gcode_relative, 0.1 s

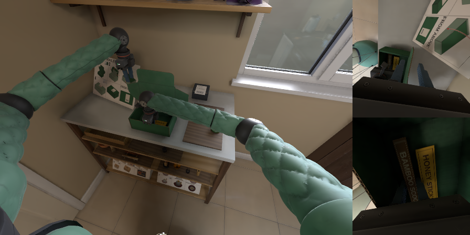R 700 248 18, 0 0 -100, 99 -13 0, 25. L 840 392 258, 1 0 -100, 99 -13 1, 34. Base. Camera 147 19 670, 70 10 -70, 15 -99 0

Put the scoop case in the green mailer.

T1 G91 G1 X6.9 Y-1.0 Z-0.3 A0.0 B0.0 C0.0 S20.2
